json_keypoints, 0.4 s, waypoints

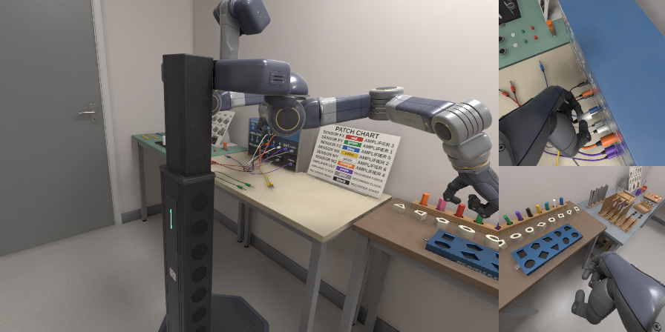R 243 -638 248, 30 32 -90, 42 -89 -18, 10, tips 17 29 106, 18 65 108, 6 43 74, -10 40 66, -21 39 59. L 647 372 191, 36 -46 -81, 1 -87 50, 1, tips 19 -35 106, 19 -58 107, 7 -45 63, -10 -44 55, -22 -42 50. Base. Camera -504 -718 496, 64 70 -30, 75 -66 6
{"right": {"points": [207.3, -676.4, 355.7, 236.9, -624.7, 250.4, 249.6, -651.8, 245.1], "thumb": [17.1, 28.8, 106.1], "index": [17.7, 65.4, 107.8], "middle": [6.5, 43.1, 74.4], "ring": [-9.6, 40.4, 65.8], "little": [-21.0, 39.4, 59.4]}, "left": {"points": [603.2, 427.1, 288.7, 646.8, 362.6, 196.7, 646.6, 380.8, 186.2], "thumb": [18.9, -35.4, 106.1], "index": [18.9, -58.1, 107.2], "middle": [6.6, -44.8, 62.8], "ring": [-10.3, -43.6, 55.3], "little": [-22.0, -42.0, 50.2]}, "base": [0.0, 0.0, 0.000]}

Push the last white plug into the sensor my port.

{"right": {"points": [207.4, -676.5, 355.7, 237.0, -624.8, 250.4, 249.7, -651.9, 245.1], "thumb": [17.2, 28.8, 106.1], "index": [17.9, 65.4, 108.0], "middle": [6.5, 43.1, 74.5], "ring": [-9.6, 40.5, 65.2], "little": [-21.6, 39.4, 59.5]}, "left": {"points": [613.6, 428.3, 291.4, 654.2, 363.9, 198.2, 653.9, 381.2, 188.2], "thumb": [20.5, -45.8, 101.0], "index": [20.7, -48.4, 101.6], "middle": [6.6, -45.1, 62.3], "ring": [-10.4, -43.8, 54.9], "little": [-21.6, -42.0, 50.3]}}
